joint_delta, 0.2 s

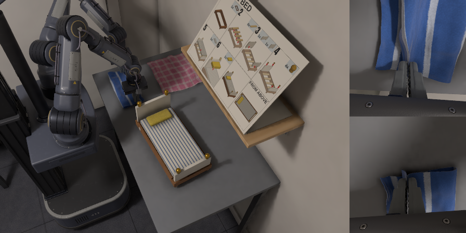R joints -65 62 -50 111 42 41 83, 384 -26 788, -2 0 -100, -100 -1 2, 2. L joints 40 50 54 120 -73 63 -28, 382 186 789, -3 0 -100, -100 0 3, 3. Torso joints 459. Base. Camera 138 -1022 2019, 25 54 -81, 91 -40 1

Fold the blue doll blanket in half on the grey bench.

R505506508503509478493498 L499505489506475484515502 B500500500
